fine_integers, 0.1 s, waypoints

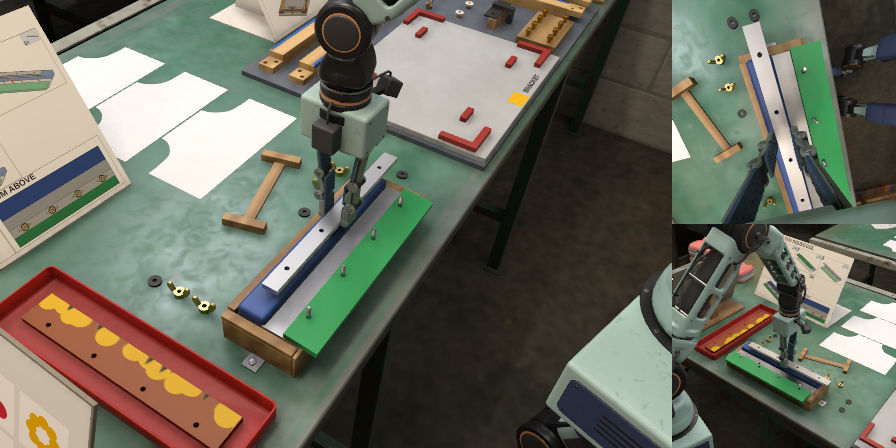R 478 122 916, -1 0 -100, -95 -30 1, 23. Base. Camera 12 571 1520, 51 -49 -70, -65 -75 5
47802,12192,91631,25293,-18617,-112,2325,0,0,0

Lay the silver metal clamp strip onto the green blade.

43393,13193,94117,25327,-18584,-171,31,39,-20,3
